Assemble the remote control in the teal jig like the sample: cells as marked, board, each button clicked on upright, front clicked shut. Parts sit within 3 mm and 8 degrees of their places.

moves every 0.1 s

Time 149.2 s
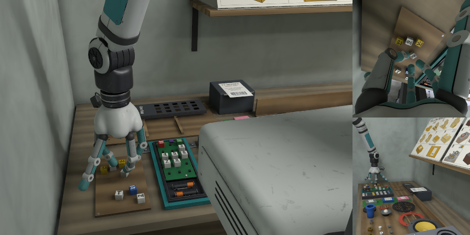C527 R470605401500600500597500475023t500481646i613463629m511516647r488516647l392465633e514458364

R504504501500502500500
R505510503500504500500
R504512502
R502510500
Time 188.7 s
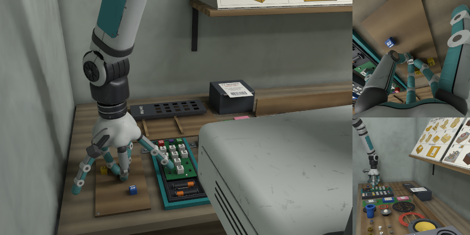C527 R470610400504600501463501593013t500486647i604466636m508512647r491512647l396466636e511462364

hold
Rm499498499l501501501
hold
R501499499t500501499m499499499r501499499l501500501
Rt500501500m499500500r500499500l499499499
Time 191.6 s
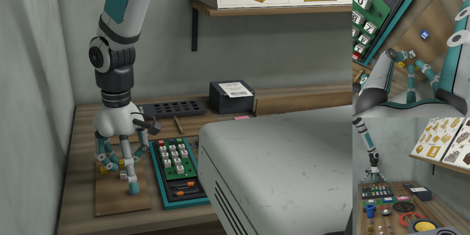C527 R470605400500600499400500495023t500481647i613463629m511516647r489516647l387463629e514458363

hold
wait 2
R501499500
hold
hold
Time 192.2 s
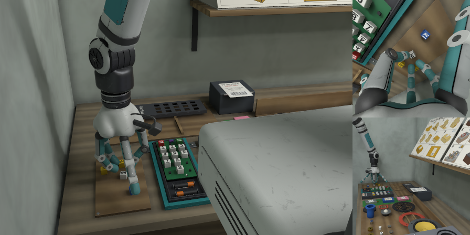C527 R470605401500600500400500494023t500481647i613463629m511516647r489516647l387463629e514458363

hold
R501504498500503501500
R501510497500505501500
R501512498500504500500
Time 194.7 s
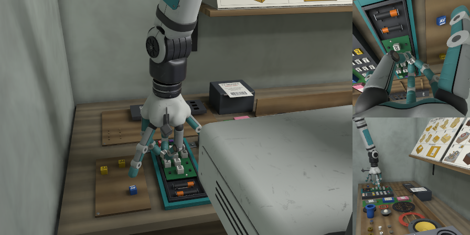C527 R494600406495600505439493579015t500485647i604467636m509513647r491513647l395466636e529448365

R535502508503535501500
R532505507503529501500
R522509504501518500500
R510510501500507500500
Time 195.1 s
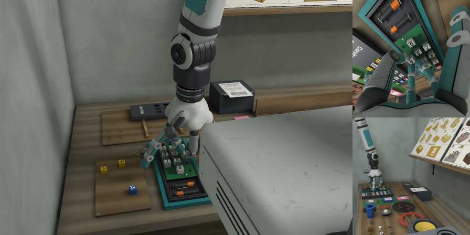C527 R507604410497599510478490597015t500485647i604467636m509513647r491513647l394465635e533448368

R503506500
hold
hold
Rt500503499r501496498l501500500
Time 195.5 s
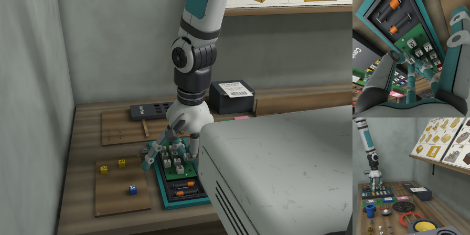C527 R508605410497599510479490597015t500485647i604467636m509513647r491513647l394465635e533449369

hold
Rl502501501
hold
hold
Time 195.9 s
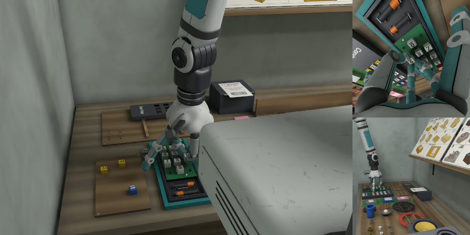C527 R508605410497599510479490597015t500485647i604467636m509513647r491512647l396466636e533449369

R501501500501503498500
R501503500501506497500
R500504499501504498500
R501503499
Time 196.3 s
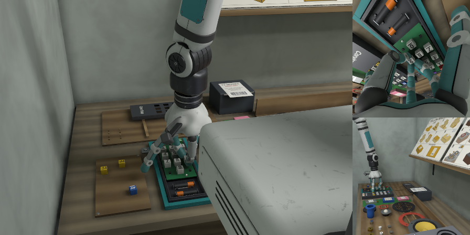C527 R508607410501599511483489598015t500485647i604467636m509513647r491512647l396466636e531451370

R501501500
R501501500
hold
hold
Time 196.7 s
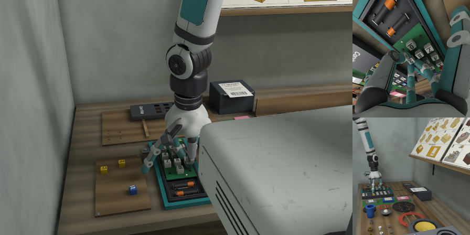C527 R508607410501599511484489598015t500485647i604467636m509513647r491512647l396466636e530451370

hold
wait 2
Rt500502499m499499500r501499499
Rt500501500m500499500r500499500
Rt500499500m500501500r499500500
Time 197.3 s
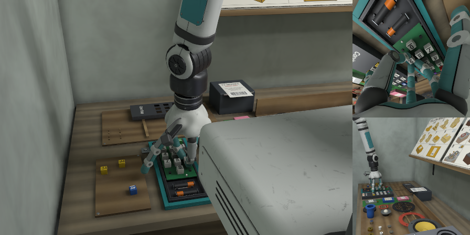C527 R508607410501599511483489598016t500485647i604467636m510513647r490513647l396466636e530451370

Rt500499500m501501500r499501500
Rt500499500
Rt500498500m501502500r499501500
Rt500497500m502503500r498502500
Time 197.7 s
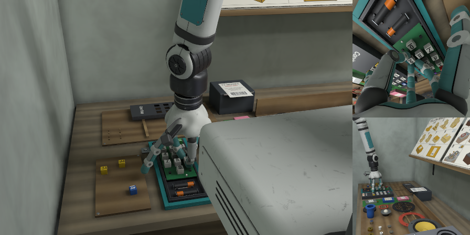C527 R508607410501599511484489598018t500483648i604467636m510514647r489514647l396466636e530451370

Rm502503500
Rm502503500
Rm502503500
hold
R501497500m502503501
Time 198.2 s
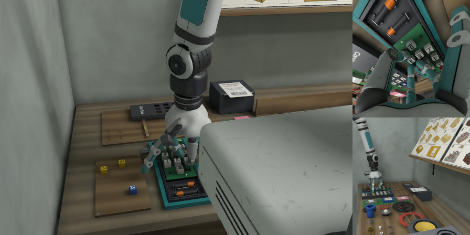C527 R508607410501599511483489598023t500481648i604467636m512516646r488515647l396466636e530451370

R501494500
R501491499
R501492499i503499498m499499500l497499498
R501495499t500500499i506498495m498498500r501500499l494498495
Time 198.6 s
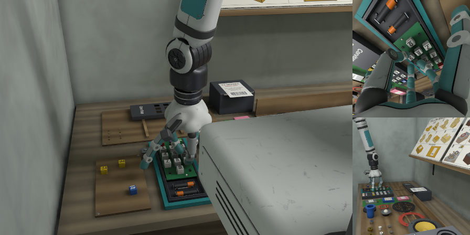C527 R507604410501599511484489598024t500481648i605466635m513517647r488515647l395466635e532449368

Ri507498495l493498495
Ri506498495l494498495
Rm499499500
hold
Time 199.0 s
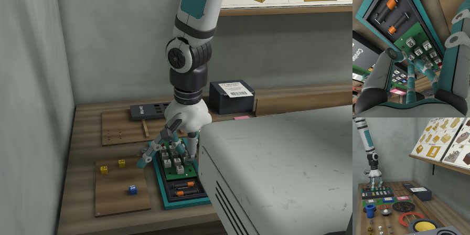C527 R507604410501599511484489598022t500481647i610464632m512516647r489515646l390464632e532449368

Ri503499497l497499497
Rl497499497
Rl496499496
R501498504499500501500
R499497513498500502500i502499498
R499499514498500502500
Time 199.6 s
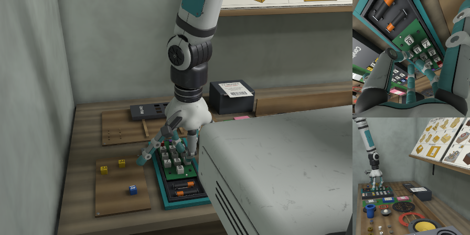C527 R507604413500600510484490598022t500481647i612464630m511515647r489515646l389464631e533450369

R500502507
R501502501500502501500i500500499
R501502499500504501500
R502503499500504500500
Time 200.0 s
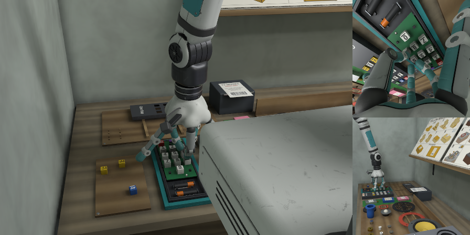C527 R507604415499600508486491599021t500482646i612464630m511515647r489515646l389464631e533451371

R501506500
R501507500501501500500i502499498
Rt500497502i502499498
Rt500496503
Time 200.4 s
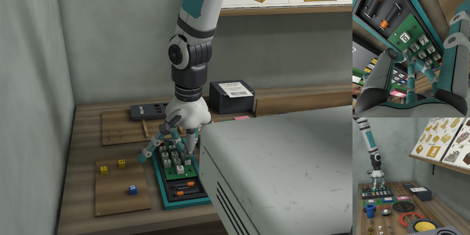C527 R507605414499600508489492599020t500484644i609465633m511515647r489515646l389464631e532451371

Ri504499496
Rt500495504
R500502501t500493504
R500496501t500493504i502499498
R499492499t500493504
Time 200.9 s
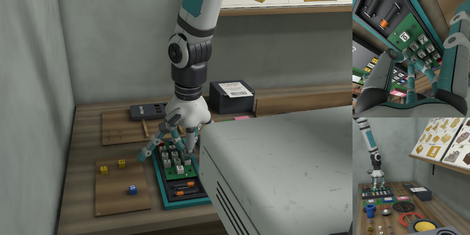C527 R507604415499600508489492599023t500480647i609465633m511515647r489515646l389464631e533451371

R497490495
R491491488500498500500t500502499i504499496
R483494481499496500500t500504497
R475496475498494500500
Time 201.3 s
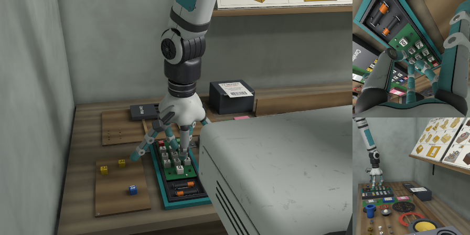C527 R502601410499600508486492599023t500479648i609465633m511515647r489515646l389464631e531448367

R469497469497492500500i502499498
R466499466496490500500
R466500466496490499500
R469501470497491499500i504499496
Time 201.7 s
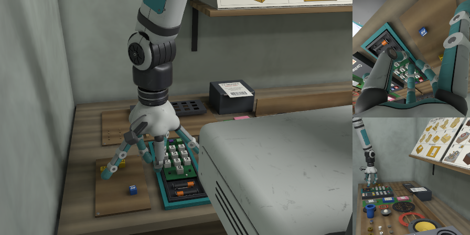C527 R489601397499600504474496596022t500480646i609464633m511515647r489515646l389464631e523448360

R475503474497494500500
R483506482498497501500
R492509491499498501500i502499498
R498507497
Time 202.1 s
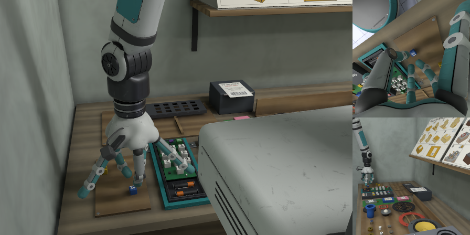C527 R479604387500600500466500594022t500480646i609465633m511515647r489515646l389464631e517451357

R501503499
Ri504499496
hold
hold
Ri502499498
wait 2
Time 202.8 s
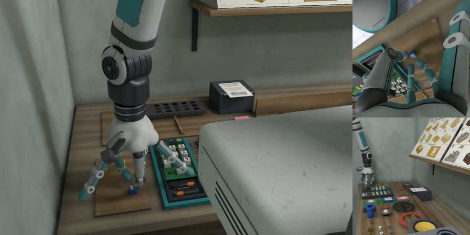C527 R479605387500600500466500594022t500480646i609464633m511515647r489515646l389464631e517452358

R498504500500499500500i504499496
R496510500500497499500
R497512500
R500511499
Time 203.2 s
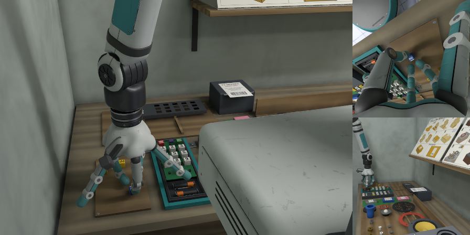C527 R478608387501600500463500593022t500480646i609464633m511515647r489515646l389464631e514455359

R501506499
hold
hold
Rt500501500m499498500r501499500l498499498
Rt500505500m497496500r503497500
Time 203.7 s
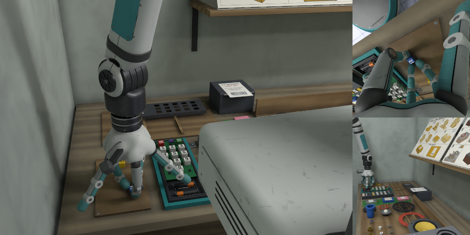C527 R478610387501600500463500593021t500481646i609465633m511515647r489515646l389464631e513456360

Rm497496500
Rt500505500m497495500r503496500
Rt500499500m499499499r503496500
Rt500502499m498498498r501499499
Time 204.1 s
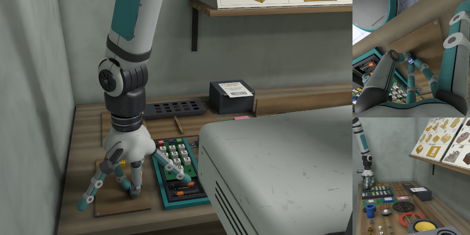C527 R478610387501600500463500593015t500484647i609465633m509512648r491512647l389464631e513456360

R501498499t500504498i502500498m498497498r501499498l501500500
R501491499t500505498i501500499l502500501
R502483501500497501500i500500499r500498499l502501501
R506479509500484501500i501500499
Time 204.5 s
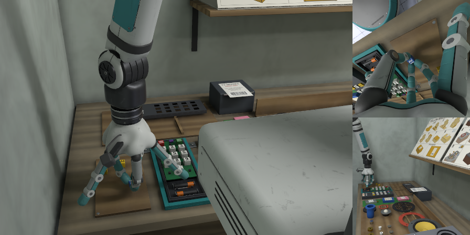C527 R478605388500600500458500591014t500485647i606466635m508512647r491513646l395466636e515453358

R510479518500469500500
R511486522501461500500i502499498l497499498
R511493522501458500500
R511496521500457500500
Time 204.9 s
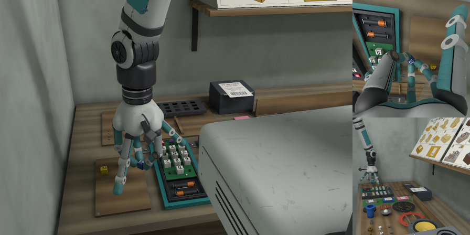C527 R482600398499600501414499551014t500485647i604466637m508512647r491513646l393465635e521450361

R511497520500457501500
R510498519501457501500
R509499517501457501500
R509499517500457501500
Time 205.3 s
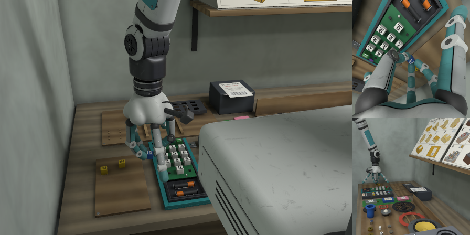C527 R485600405498600500400498496014t500485647i604466637m508512647r491513646l392465634e524451365

R509499518500457500500
R510499517500457500500m500496499
R509499517500457501500
R510499518500457501500
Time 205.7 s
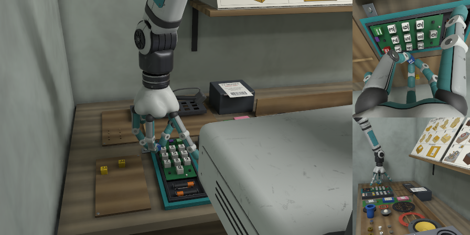C527 R490600414498600497429497429014t500484647i604466637m509512647r491512646l392465634e527453369

R510499519500457500500
R510500520500457500500
R510500521499457501500
R512502524499458500500
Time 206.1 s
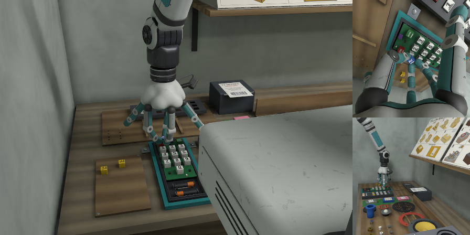C527 R494601424500600495487495401014t500484647i604466637m509512647r491512646l392465634e529456375

R513504525500462500500
R510508517500474500500
R505510507500487500500
R502507502
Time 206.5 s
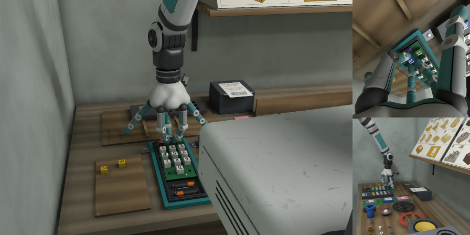C527 R497605431502600495521494402014t500484647i604466637m509512647r491512646l392465634e529461380

hold
hold
hold
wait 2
R501499499500499500500
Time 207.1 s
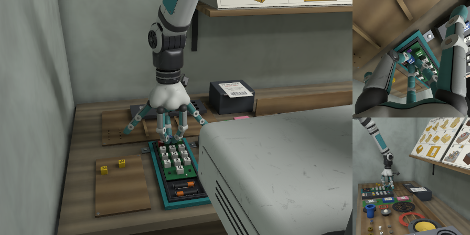C527 R497605431502600495521495402014t500484647i604466637m509512647r491512646l392465634e529462380

hold
hold
R501501499499501498500
R501503498499502496500
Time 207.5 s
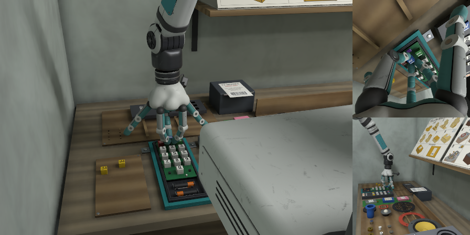C527 R497605430504600494520493402014t500484647i604466637m509512647r491512646l392465634e529462380

R501504499500501497500
R501502499
R501502499
hold
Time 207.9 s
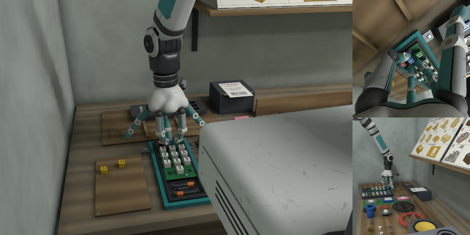C527 R497607430506600494520493402014t500484647i604466637m509512647r491512646l392465634e527464381

R501501499
hold
hold
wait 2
R501497499m498497498
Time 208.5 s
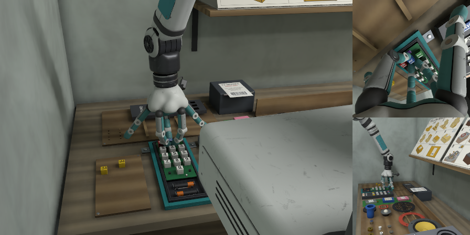C527 R497607430506600494520493402014t500485647i604466637m509512647r491513646l392465634e527464381

R501494499
R501494499
hold
R501498500
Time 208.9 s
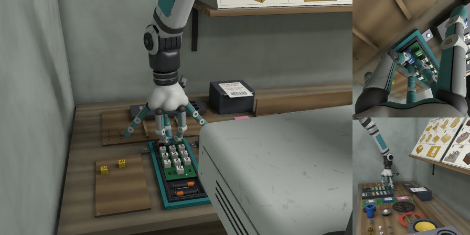C527 R497605430506600494520493402014t500485647i604466637m508512647r491512646l392465634e528463380

hold
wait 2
R501500499
R501502499499499500500
R501502499
